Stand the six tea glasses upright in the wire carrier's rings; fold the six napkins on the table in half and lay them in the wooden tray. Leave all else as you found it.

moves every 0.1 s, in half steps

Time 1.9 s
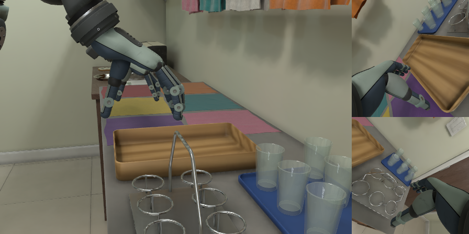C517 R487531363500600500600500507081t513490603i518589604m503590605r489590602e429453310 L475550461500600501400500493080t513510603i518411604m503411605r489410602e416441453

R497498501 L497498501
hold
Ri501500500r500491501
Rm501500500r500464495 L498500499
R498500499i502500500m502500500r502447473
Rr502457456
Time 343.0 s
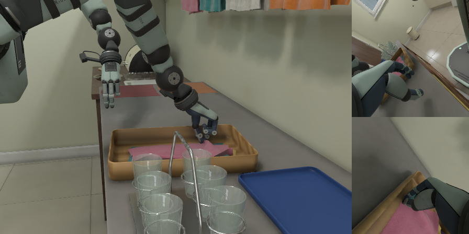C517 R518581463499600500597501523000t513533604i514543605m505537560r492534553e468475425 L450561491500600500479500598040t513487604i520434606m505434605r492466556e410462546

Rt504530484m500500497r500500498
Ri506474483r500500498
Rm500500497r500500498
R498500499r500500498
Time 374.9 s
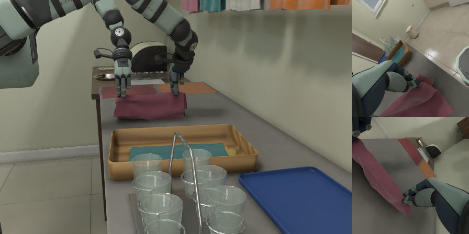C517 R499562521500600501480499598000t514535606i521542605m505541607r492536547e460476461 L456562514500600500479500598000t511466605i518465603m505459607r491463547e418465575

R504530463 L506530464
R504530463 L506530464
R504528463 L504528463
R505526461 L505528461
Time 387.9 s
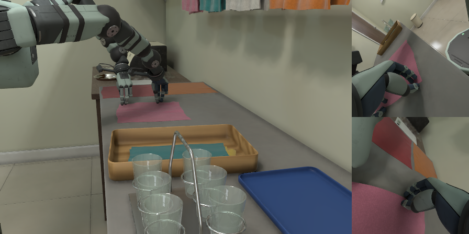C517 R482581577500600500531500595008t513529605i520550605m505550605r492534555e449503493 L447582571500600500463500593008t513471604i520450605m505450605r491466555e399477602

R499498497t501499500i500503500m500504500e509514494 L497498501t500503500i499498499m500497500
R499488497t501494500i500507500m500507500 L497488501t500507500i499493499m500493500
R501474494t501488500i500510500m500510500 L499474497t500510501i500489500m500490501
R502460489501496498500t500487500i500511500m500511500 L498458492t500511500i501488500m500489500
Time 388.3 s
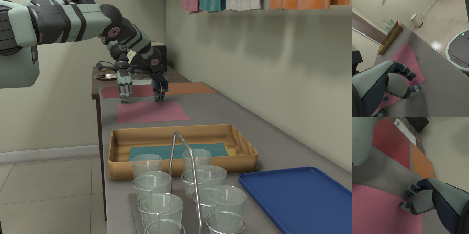C517 R482578577500600500531500595024t514521605i520558605m505558605r492534555e450503492 L447579571500600500463500593024t513479604i519442605m505442605r491466555e398475602

R508458475501490498500t499489500i500510500m500509500 L498456487503502499500t500510500i501490501m500491500
R519466453500480500500i500506500m500506500 L499466478503504499500m500494500
R530478439499474502500 L503478472500506500500
R535484435499472502500 L504484467500506500500
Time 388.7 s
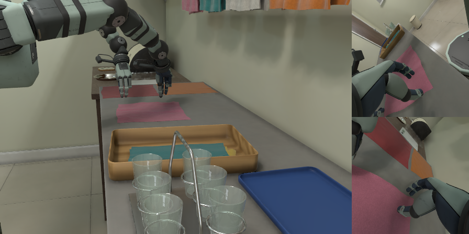C517 R487572567500600500516500599040t513513605i520565605m505566605r492534555e456496484 L447572567500600501466500594039t513487604i520435605m505435605r491466555e396470599

R534488436500470500500 L502488462500508500500
R530490439500468500500 L502492450500510500500
R529496445500470500500 L504496439500510500500
R527500456502474501500 L505500430500510500500
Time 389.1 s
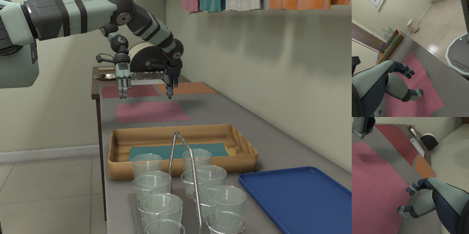C517 R494571555500600500494500600040t513513605i520565605m505566605r492534555e461494475 L449571556500600501472499596040t513487604i520435605m505434605r491466555e401468595

R521504466500478500500 L506504433500510500500
R516504474500482500500 L505506442500508500500
R511502481500486500500 L503504453498506499500
R508502486500490500500 L500502465498506499500
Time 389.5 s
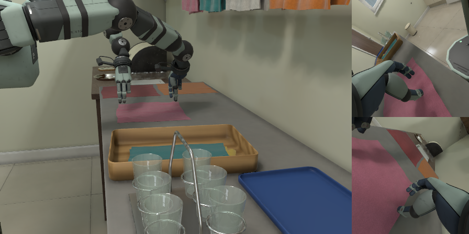C517 R498572551500600500481500598040t513513605i520565605m505566605r492534555e462497474 L450572545500600500478500598040t513487604i520435605m505434605r491466555e408469590

R502502492500494500500 L500500477
hold
R498498496
hold
R499498497500500500500
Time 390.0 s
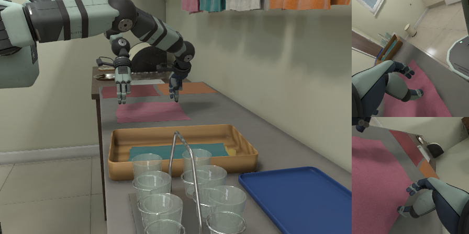C517 R498572550500600500479500598040t513513605i520565605m505566605r492534555e463498474 L450572543500600500479500598040t513487604i520435605m505434605r491466555e410469589

hold
hold
R498504499 L499504497
R497510501500502500500 L499510497500502500500
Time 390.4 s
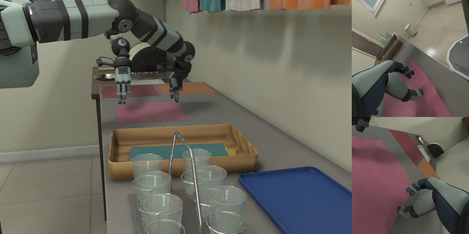C517 R499572550500600500479500598040t513513605i520565605m505566605r492534555e462499474 L450573543500600500479500598040t513487604i520435605m505434605r491466555e410469589

R496516502 L499518497
R498522503500504500500 L499522497500504500500
R500524504 L500524496
R498522503500504500500 L500524496500502500500
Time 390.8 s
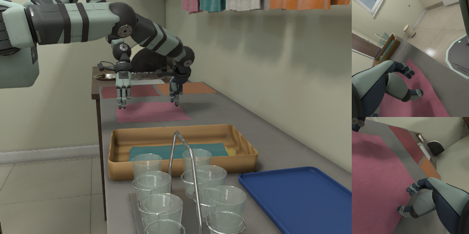C517 R499577551500600500481500598040t513513605i520565605m505566605r492534555e462503476 L451577542500600500481500598040t513487604i520435605m505434605r491466555e413472589

R497518501 L500520496500502500500
R498514499 L499512497500502500500
R498506499 L499506497
R498500499
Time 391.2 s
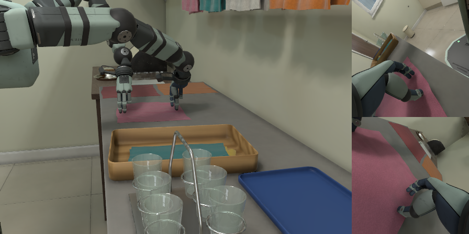C517 R499580552500600500483500598040t513513605i520565605m505566605r492534555e461506477 L451581542500600500482500598040t513487604i520435605m505434605r491466555e415475588

hold
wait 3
R498498496
R496498495
hold
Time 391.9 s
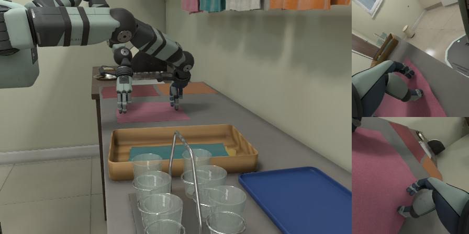C517 R498580552500600500483500598040t513513605i520565605m505566605r492534555e461506477 L451581542500600500482500598040t513487604i520435605m505434605r491466555e415475588

hold
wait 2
R498502496 L499502497
R498504496 L499506497
R499506497 L499506497
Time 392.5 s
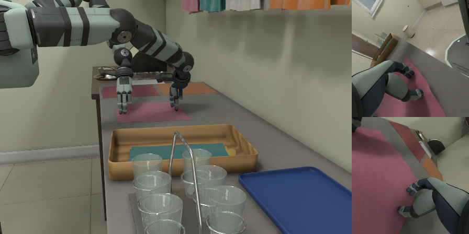C517 R499581552500600500483500599040t513513605i520565605m505566605r492534555e462506477 L451582542500600500482500598040t513487604i520435605m505434605r491466555e415475588

R499506497 L497504498
R498506496 L497504498
R496506495 L498506499
L498508499
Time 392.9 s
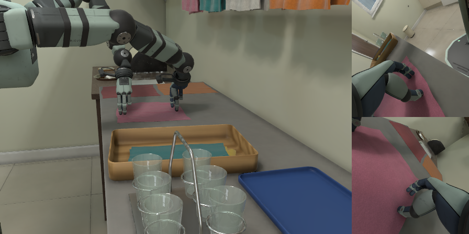C517 R499581552500600500483500598040t513513605i520566605m505566605r492534555e461507477 L451582542500600500482500598040t512487604i520435605m505435605r491466555e416476588

R498508496
hold
L498506499i500499500m500499500
hold
Rm500500501
Lt501499501
Li500498500m500499500
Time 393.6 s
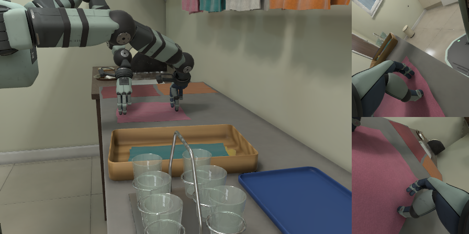C517 R499581552500600500483500598040t513513605i520565605m505565605r492534555e461507477 L451582542500600500483500598040t512488604i520435605m505434605r491466555e416476588

Rt500505499i500497500m500497500 Lt500496500i500503500m500503500
R498506496t500506500i500495500m500495500 Lt500495500i500505500m500505500
L499504502
Rt500504500i500495500m500495500 Lt500495500i500505500m500505500
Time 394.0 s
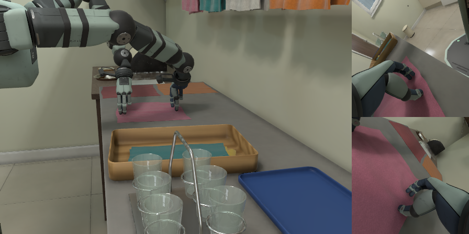C517 R499581552500600500483500598033t513516605i520562605m505562605r492534555e461507477 L451582542500600500482500598035t512486605i520439605m505439605r491466555e416476588

Rt500505500i500495500m500495500 Lt500495500i500505500m500505500
Ri500495500m500495500 Lt500495500i500505500m500505500
Rt500505500i500495500m500495500 Lt500494500i500505500m500505500
Rt500506500i500495500m500495500 Lt500493500i500505500m500505500
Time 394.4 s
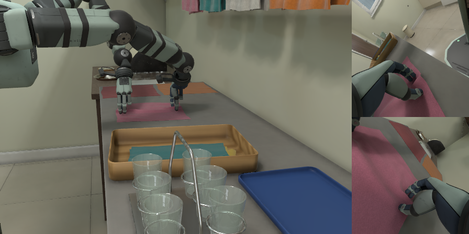C517 R499581552500600500483500598026t513519605i520558606m505556605r492534555e461507477 L451582542500600500482500598028t512485605i520444605m505445605r491466555e416476588

R496508495t500506500i500494500m500495500 Li500505500m500505500
Rt500506500i500494500m500495500 Lt500497499i500505500m500505500
Rt500507499i500493499m500495500 Li500506500m500505500
R496506495t500507499i499492499m500495500 Li500506500m500505500
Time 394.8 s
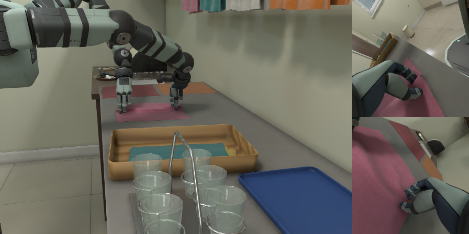C517 R499581552500600501483499598015t513524605i521554606m505550605r492534555e461507477 L451582542500600500483500598020t512483604i520450606m505451605r491466555e416476588

Rt500507499m500495500 Li500506500m500505500
R498506496i500494500m500495500 Li500507500m500505500
Rt500505500i500495500m500495500 Li499507499m500505500
Rt500505500i500495500m500499500 L496506502502500501500i499502499m500505500
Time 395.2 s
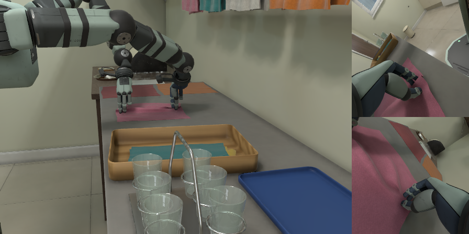C517 R499581552500600500483500598005t513528605i520546605m506546606r492534555e461507477 L451582542500600499483501598013t513482604i520455606m505457606r491466555e416476588

Rt500505500i500495500 Lm500505500
Rt500507499i500495499 Lt500493499i499506498m500502498
R498508496t500508499i500494498 L499506502t502481496i497512496m499506495r500500498
Rt500505499i499497499m500498499 Lt503471490i496517493m499510492
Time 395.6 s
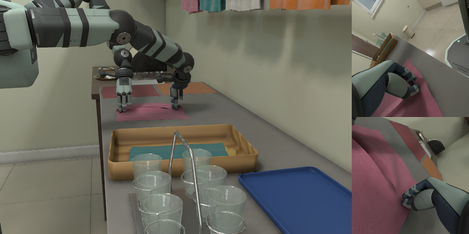C517 R499581552500600500483500598001t513530606i521541605m506547606r492534555e461507477 L451582542500600500483500598000t513473603i519461604m505462603r491466554e416476588

Rt501515495i497494498m499493497r500500499 L499506502t503473489i495515493m499511493r500500498
Rt503526488i496489495m499487494r500500497 Li496514493r500500498
R497506498t504533482i495485492m498484491 Lm499510495r500500498
Ri495486493 Lt503475489m499511495r500500498
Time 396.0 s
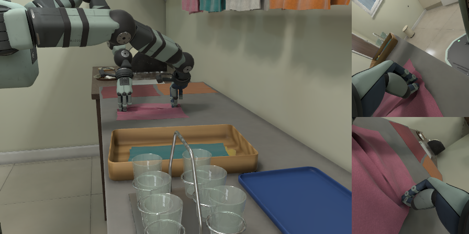C517 R499581552500600500483500598000t514538603i520537604m507543604r492534553e461507477 L451582542500600500483500598000t513472603i520462604m505465602r491466552e416476588

Rt502530484m497485492r500500498 L495506501t503474488m498511494r500500498
Rt503526485r500500498 Lr500500498
Rr500500498 Lt503473488r500499498
R498504499r500500498 Lr500499498
R497506498r500500498 Lr500499498
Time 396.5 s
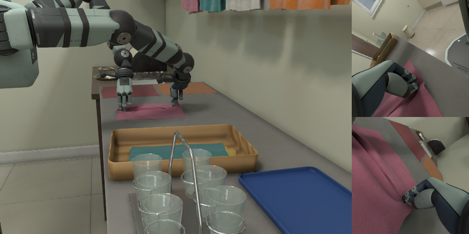C517 R499582552500600500483500598000t513539603i519537604m505543604r492534550e461507477 L451582542500600500483500598000t513471603i520461604m505466603r491465548e416476588

Rr500501498 Li494514492
Rr500501498 Lr500499499
Lr500499499
Rr500501499
hold
Rr500501499
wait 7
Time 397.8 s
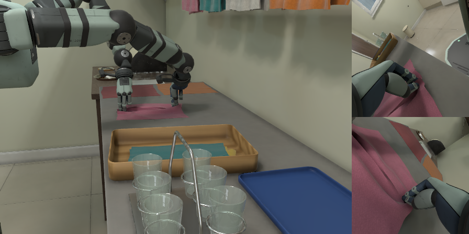C517 R499582552500600500483500598000t513539603i519537604m505543604r492536547e461507477 L451582542500600500483500598000t513471603i520461604m505466603r491464547e416476588

R497500498 L495498501
R497492498 L495490501
R498480499 L498478499
R498466496 L497468498
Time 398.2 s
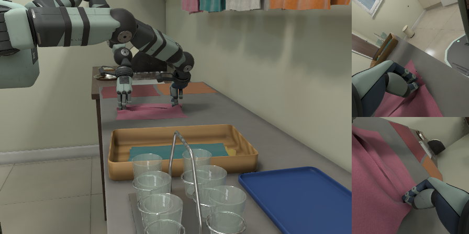C517 R498581552500600500483500598000t513539603i519537604m505543604r492536547e461505477 L451581542500600500483500598000t514471603i520462604m505465603r491464547e415474588

R496456495 L497458498
R496454495 L498454496
R499450497 L499450497
R499450497 L498450499
